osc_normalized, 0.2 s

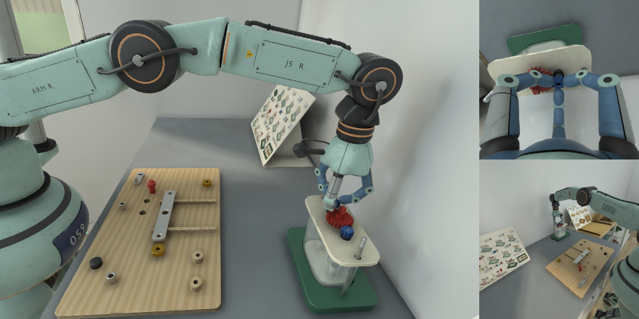R 686 -99 160, 1 0 -100, 65 76 1, 17, tips 0 -18 132, 15 7 132, -14 7 132. Base. Camera 439 -499 492, 9 86 -49, 100 -8 4

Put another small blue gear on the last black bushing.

[0.000, 0.001, -0.021, 0.000, 0.000, 0.000, 0.97, 0.000, 0.000, 0.000, 0.000, 0.000, 0.000, 0.000, 0.000, 0.000, 0.000, 0.000, 0.000]
